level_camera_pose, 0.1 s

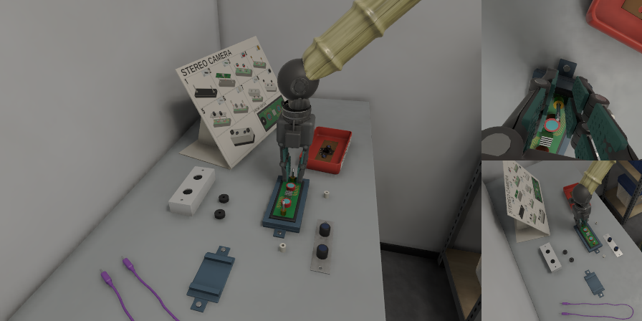R 110 452 650, 0 100 0, 96 0 -29, 22. Camera 498, -3 54 84, 100 5 0
R527613412500600500596500471022

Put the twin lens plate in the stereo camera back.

R527608412
